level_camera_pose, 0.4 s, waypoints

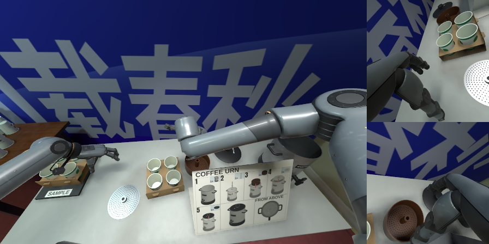R 57 474 386, 1 100 0, 57 -1 82, 96, tips 17 -13 122, 29 102 125, 6 107 125, -13 41 67. L -379 540 314, 0 100 -1, -77 -1 -64, 94, tips 17 8 123, 29 -102 124, 6 -102 125, -13 -41 66. Base. Camera 708, 0 66 75, 100 0 0
R514619347501600500557499582096t500500500i500500500m500500500r500500500 L405635328500600499423499436094t500500500i500500500m500500500r500500500 B500500500

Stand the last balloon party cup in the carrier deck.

done
